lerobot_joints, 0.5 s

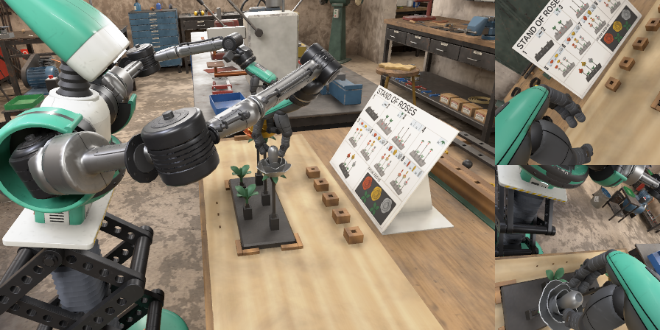R joints 117 33 -92 72 138 -102 -89, 498 -107 245, 1 1 -100, -73 69 0, 29, tips 15 25 124, 23 69 125, 6 69 125, -10 40 66, -21 39 59. L joints 133 75 -110 102 99 -63 3, 550 319 215, 0 0 -100, -91 41 0, 30, tips 15 -24 124, 23 -69 125, 6 -69 125, -10 -40 66, -21 -39 60. Torso joints 189. Base. Camera 360 -895 598, 9 89 -44, 99 -12 -4
{"right_j1.pos": 117.1, "right_j2.pos": 32.6, "right_j3.pos": -91.6, "right_j4.pos": 71.8, "right_j5.pos": 138.2, "right_j6.pos": -102.1, "right_j7.pos": -89.1, "right_grip.pos": 30, "right_thumb_x.pos": 14.8, "right_thumb_y.pos": 24.8, "right_thumb_z.pos": 124.0, "right_index_x.pos": 23.4, "right_index_y.pos": 68.6, "right_index_z.pos": 125.5, "right_middle_x.pos": 6.1, "right_middle_y.pos": 68.6, "right_middle_z.pos": 125.0, "right_ring_x.pos": -9.6, "right_ring_y.pos": 40.1, "right_ring_z.pos": 65.8, "right_little_x.pos": -21.0, "right_little_y.pos": 39.5, "right_little_z.pos": 59.3, "left_j1.pos": 133.4, "left_j2.pos": 74.5, "left_j3.pos": -109.6, "left_j4.pos": 101.9, "left_j5.pos": 98.7, "left_j6.pos": -62.6, "left_j7.pos": 3.1, "left_grip.pos": 32, "left_thumb_x.pos": 15.3, "left_thumb_y.pos": -24.0, "left_thumb_z.pos": 124.1, "left_index_x.pos": 23.1, "left_index_y.pos": -69.4, "left_index_z.pos": 125.3, "left_middle_x.pos": 6.2, "left_middle_y.pos": -69.3, "left_middle_z.pos": 124.8, "left_ring_x.pos": -9.8, "left_ring_y.pos": -40.0, "left_ring_z.pos": 65.8, "left_little_x.pos": -21.1, "left_little_y.pos": -38.8, "left_little_z.pos": 59.7, "t1.pos": 189.5, "forward.pos": 0.0, "left.pos": 0.0, "turn_left.pos": 0.0}

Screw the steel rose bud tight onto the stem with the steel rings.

{"right_j1.pos": 117.0, "right_j2.pos": 32.7, "right_j3.pos": -91.6, "right_j4.pos": 71.9, "right_j5.pos": 138.1, "right_j6.pos": -101.4, "right_j7.pos": -88.3, "right_grip.pos": 19, "right_thumb_x.pos": 14.8, "right_thumb_y.pos": 28.9, "right_thumb_z.pos": 124.0, "right_index_x.pos": 23.5, "right_index_y.pos": 61.3, "right_index_z.pos": 125.6, "right_middle_x.pos": 6.1, "right_middle_y.pos": 63.6, "right_middle_z.pos": 125.0, "right_ring_x.pos": -9.7, "right_ring_y.pos": 40.1, "right_ring_z.pos": 65.4, "right_little_x.pos": -20.8, "right_little_y.pos": 39.5, "right_little_z.pos": 59.3, "left_j1.pos": 133.4, "left_j2.pos": 74.6, "left_j3.pos": -109.6, "left_j4.pos": 101.9, "left_j5.pos": 98.7, "left_j6.pos": -62.6, "left_j7.pos": 3.1, "left_grip.pos": 32, "left_thumb_x.pos": 15.2, "left_thumb_y.pos": -24.1, "left_thumb_z.pos": 124.0, "left_index_x.pos": 23.0, "left_index_y.pos": -68.7, "left_index_z.pos": 124.7, "left_middle_x.pos": 6.2, "left_middle_y.pos": -69.4, "left_middle_z.pos": 124.8, "left_ring_x.pos": -9.8, "left_ring_y.pos": -40.1, "left_ring_z.pos": 66.0, "left_little_x.pos": -20.8, "left_little_y.pos": -38.8, "left_little_z.pos": 59.7, "t1.pos": 189.5, "forward.pos": -0.1, "left.pos": 0.0, "turn_left.pos": 0.0}
